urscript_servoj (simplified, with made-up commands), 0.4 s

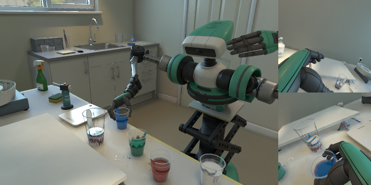R joints -34 118 42 124 -152 34 -30, 617 -146 69, 40 70 -59, 87 -50 0, 59, tips 16 10 125, 21 83 126, 4 84 125, -12 81 122, -27 80 109. L joints 42 84 34 114 111 -64 66, 454 278 432, 33 -85 -41, -94 -25 -24, 96, tips 15 12 123, 21 -106 124, 4 -106 125, -13 -107 122, -28 -104 102. Torso joints 107. Camera 1169 606 535, -62 -70 -35, -75 66 0
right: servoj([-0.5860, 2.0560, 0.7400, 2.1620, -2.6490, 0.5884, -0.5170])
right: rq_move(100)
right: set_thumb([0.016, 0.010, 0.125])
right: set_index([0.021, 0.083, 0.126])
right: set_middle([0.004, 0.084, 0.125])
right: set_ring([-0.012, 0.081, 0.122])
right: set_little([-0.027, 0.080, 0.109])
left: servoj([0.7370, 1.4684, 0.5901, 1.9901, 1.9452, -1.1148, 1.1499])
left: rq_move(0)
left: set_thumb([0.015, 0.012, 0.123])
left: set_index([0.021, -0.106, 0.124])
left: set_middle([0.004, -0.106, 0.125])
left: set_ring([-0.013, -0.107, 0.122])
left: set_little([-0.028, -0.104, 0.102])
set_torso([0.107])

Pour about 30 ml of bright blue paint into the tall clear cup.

right: servoj([-0.4927, 2.0817, 0.7002, 2.1463, -2.5226, 0.5702, -0.6130])
right: rq_move(139)
right: set_thumb([0.015, 0.026, 0.123])
right: set_index([0.021, 0.074, 0.125])
right: set_middle([0.004, 0.079, 0.125])
right: set_ring([-0.012, 0.078, 0.122])
right: set_little([-0.027, 0.079, 0.109])
left: servoj([0.7374, 1.4664, 0.5913, 1.9903, 1.9443, -1.1168, 1.1499])
